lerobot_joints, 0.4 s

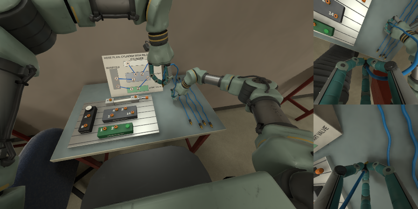R joints 80 42 -95 75 -105 62 -23, 639 -241 36, 28 30 -91, -73 -55 -40, 8, tips 0 -13 146, 10 5 146, -10 6 146. L joints 120 0 -101 77 -84 95 11, 467 -108 320, -1 -14 -99, 83 -56 7, 8, tips 0 12 146, 10 -6 146, -10 -6 146. Torso joints 333. Base. Head -10 48. Camera 104 -17 586, 66 -11 -75, -17 -98 0
{"right_j1.pos": 79.9, "right_j2.pos": 41.5, "right_j3.pos": -95.4, "right_j4.pos": 75.0, "right_j5.pos": -104.8, "right_j6.pos": 61.9, "right_j7.pos": -22.7, "right_grip.pos": 5, "right_thumb_x.pos": 0.0, "right_thumb_y.pos": -13.0, "right_thumb_z.pos": 145.8, "right_index_x.pos": 9.6, "right_index_y.pos": 5.2, "right_index_z.pos": 145.8, "right_middle_x.pos": -10.2, "right_middle_y.pos": 5.8, "right_middle_z.pos": 145.8, "left_j1.pos": 120.2, "left_j2.pos": 0.0, "left_j3.pos": -101.1, "left_j4.pos": 77.4, "left_j5.pos": -84.2, "left_j6.pos": 94.8, "left_j7.pos": 10.5, "left_grip.pos": 6, "left_thumb_x.pos": 0.0, "left_thumb_y.pos": 12.2, "left_thumb_z.pos": 146.0, "left_index_x.pos": 10.3, "left_index_y.pos": -5.6, "left_index_z.pos": 145.9, "left_middle_x.pos": -10.4, "left_middle_y.pos": -6.2, "left_middle_z.pos": 145.7, "t1.pos": 332.9, "forward.pos": 0.0, "left.pos": 0.0, "turn_left.pos": 0.0, "pan.pos": -10.0, "tilt.pos": 48.0}

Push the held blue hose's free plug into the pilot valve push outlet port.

{"right_j1.pos": 85.9, "right_j2.pos": 42.8, "right_j3.pos": -94.2, "right_j4.pos": 80.2, "right_j5.pos": -104.1, "right_j6.pos": 68.6, "right_j7.pos": -14.5, "right_grip.pos": 0, "right_thumb_x.pos": 0.0, "right_thumb_y.pos": 1.8, "right_thumb_z.pos": 137.8, "right_index_x.pos": -8.1, "right_index_y.pos": -5.3, "right_index_z.pos": 134.0, "right_middle_x.pos": 8.6, "right_middle_y.pos": -5.5, "right_middle_z.pos": 133.8, "left_j1.pos": 117.0, "left_j2.pos": 9.9, "left_j3.pos": -104.6, "left_j4.pos": 84.1, "left_j5.pos": -87.6, "left_j6.pos": 89.8, "left_j7.pos": 17.1, "left_grip.pos": 0, "left_thumb_x.pos": 0.0, "left_thumb_y.pos": 1.5, "left_thumb_z.pos": 140.3, "left_index_x.pos": -2.7, "left_index_y.pos": 1.4, "left_index_z.pos": 137.5, "left_middle_x.pos": 2.2, "left_middle_y.pos": 1.2, "left_middle_z.pos": 137.9, "t1.pos": 332.9, "forward.pos": 0.0, "left.pos": 0.0, "turn_left.pos": 0.0, "pan.pos": -10.0, "tilt.pos": 48.0}
